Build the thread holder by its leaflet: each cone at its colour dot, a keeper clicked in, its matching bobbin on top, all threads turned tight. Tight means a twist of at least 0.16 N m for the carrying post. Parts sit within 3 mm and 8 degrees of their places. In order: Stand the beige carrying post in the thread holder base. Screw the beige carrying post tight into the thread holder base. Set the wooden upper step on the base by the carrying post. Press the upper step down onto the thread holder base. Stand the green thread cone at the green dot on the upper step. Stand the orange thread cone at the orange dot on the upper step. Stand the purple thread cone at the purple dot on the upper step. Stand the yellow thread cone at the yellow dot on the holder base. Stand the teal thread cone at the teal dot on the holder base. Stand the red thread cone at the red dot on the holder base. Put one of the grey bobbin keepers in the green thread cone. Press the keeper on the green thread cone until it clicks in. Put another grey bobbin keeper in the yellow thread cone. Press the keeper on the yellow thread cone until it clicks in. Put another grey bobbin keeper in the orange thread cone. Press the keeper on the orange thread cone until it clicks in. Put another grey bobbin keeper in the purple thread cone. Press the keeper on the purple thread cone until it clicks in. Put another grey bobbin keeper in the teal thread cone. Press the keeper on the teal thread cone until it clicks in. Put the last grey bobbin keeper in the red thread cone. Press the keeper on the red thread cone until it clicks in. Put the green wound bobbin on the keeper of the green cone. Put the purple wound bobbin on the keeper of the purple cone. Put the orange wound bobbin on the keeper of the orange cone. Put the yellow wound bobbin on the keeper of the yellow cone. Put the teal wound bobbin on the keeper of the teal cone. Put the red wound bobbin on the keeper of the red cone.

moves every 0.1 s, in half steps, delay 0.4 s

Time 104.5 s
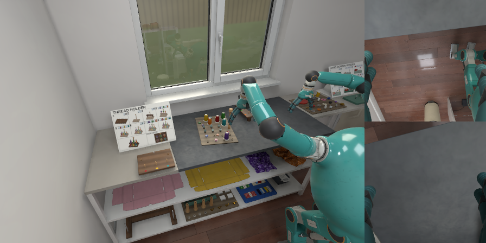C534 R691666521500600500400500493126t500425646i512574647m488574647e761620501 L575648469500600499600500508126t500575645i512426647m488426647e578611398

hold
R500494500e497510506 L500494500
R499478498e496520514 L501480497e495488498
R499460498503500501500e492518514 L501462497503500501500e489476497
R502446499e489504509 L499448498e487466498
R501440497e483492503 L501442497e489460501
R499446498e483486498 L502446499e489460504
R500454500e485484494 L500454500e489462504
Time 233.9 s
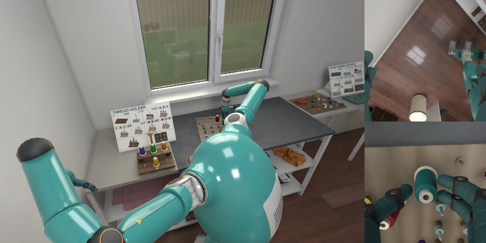C534 R569705556500600500508500400029t500476645i512523647m488522647e605612500 L399629333500600500560500580126t500575645i512426647m488426647e450594285

Rt500511496i500493497m500491496
Rt500516494i500491496m500489496
R500496500t500512495i500493497m500491497
R497476499t500512496i500492497
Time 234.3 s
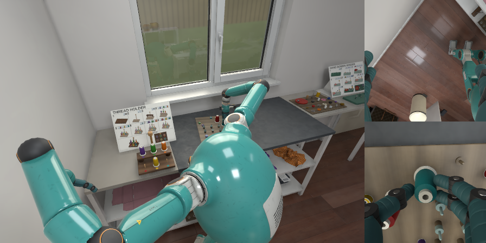C534 R569705556500600500508500400024t500477646i512518647m488519647e605612500 L399629333500600500560500580126t500575645i512426647m488426647e450594285

R492452493500496500500e517500486
R469432474500488500500m500490497
R447422454500480500500
R428432437499476498500t500512496i500491497
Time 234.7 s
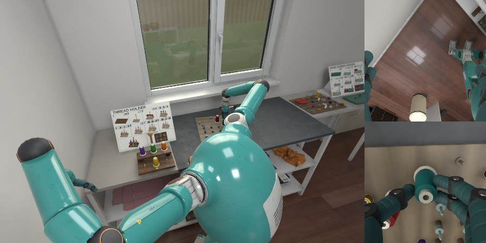C534 R569704556500600500508500400021t500479645i512518646m488518646e605612500 L399629333500600500560500580126t500575645i512426647m488426647e450594285

R414446424497472499500t500514495i500490497m500489496
R407462419498466501500t500515494i500489496m500487496
R403470416498462501500t500516494i500488496
R403478416497460499500
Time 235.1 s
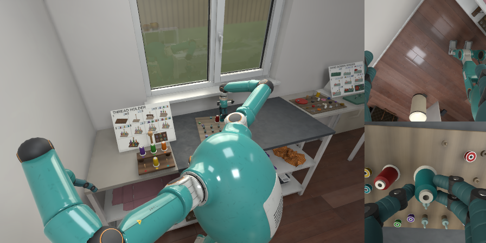C534 R561689549500600500518500402021t500479645i512518646m488518647e609611496 L399629333500600500560500580126t500575645i512426647m488426647e450594285

R403484416497458499500
R402488415498456501500
R401490413498456501500
R402492415498454501500
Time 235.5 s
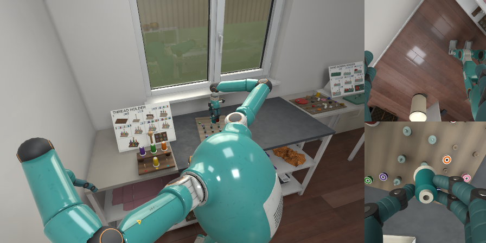C534 R541681531501600500543500410021t500480645i512518646m488518647e607610497 L399629333500600499560500580126t500575645i512426647m488426647e450594285

R402496415497454499500
R402498415499454498500e391496542
R402498415500454500500
R402498415498456501500
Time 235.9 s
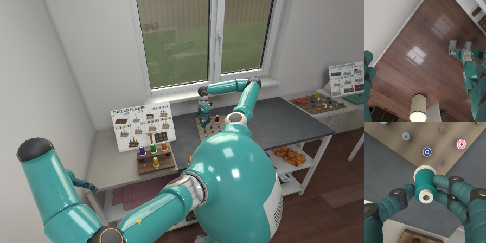C534 R520678513501600500570499429021t500480645i512518646m488518647e595611506 L399629333500600499560500580126t500575645i512426647m488426647e450594285

R401502413498458501500
R402506415498458501500
R402508415498462501500e363502489
R402514415500464500500e364506477
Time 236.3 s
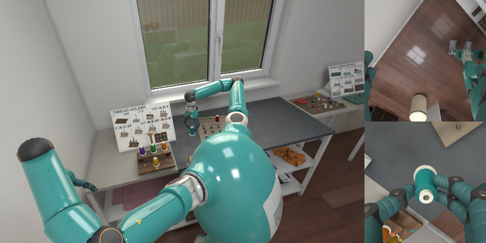C534 R499678494502600500590498457021t500480645i512518646m488518647e572611515 L399629333500600499560500580126t500575645i512426647m488426647e450595285

R403518416500468500500e370512467
R410530420498472501500e382520460
R420542430498478501500e400526460
R446546452501486502500
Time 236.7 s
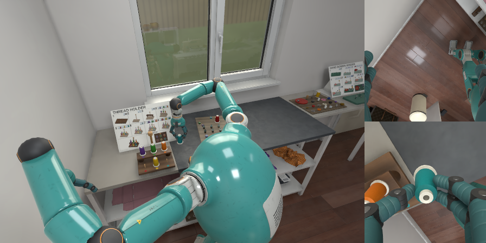C534 R478680476503600500599497485021t500480645i512518646m488518647e542612516 L399629333500600499560500580126t500575645i512426647m488426647e450595285

R470542475501492502500
R491528491498496501500
hold
R500500500
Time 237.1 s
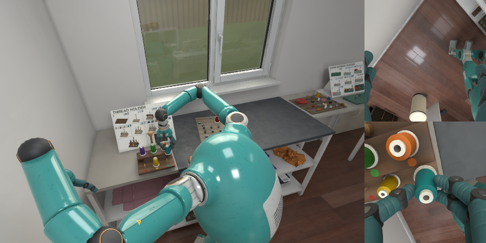C534 R459686460503600500600497505021t500480645i512518646m488518647e516616508 L399629333500600499560500580126t500575645i512426647m488426647e450595285

hold
hold
R503502498499500503500
R507504496497500504500
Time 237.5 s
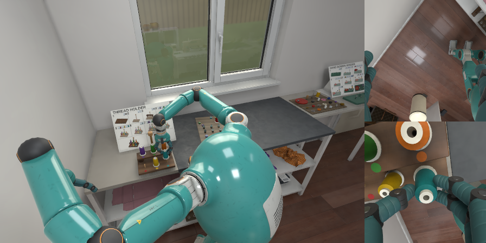C534 R457691458503600500600497507021t500480645i512518646m488518647e511619505 L399629333500600500560500580126t500575645i512426647m488426647e450594285

R507508496
R504510500
R500510500
R500510500
R500512500
